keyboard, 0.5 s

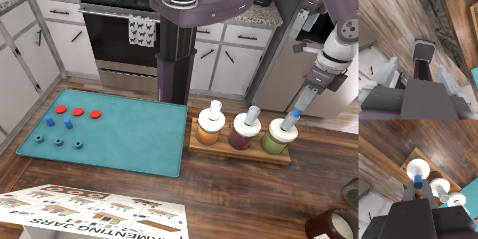R 388 389 413, 3 100 -4, -73 -1 -69, 20. L 494 341 766, 0 100 0, -77 0 -63, 94. Base. Camera 641, 6 76 64, 100 -8 0

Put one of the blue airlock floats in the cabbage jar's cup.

R> f28 w1 x9
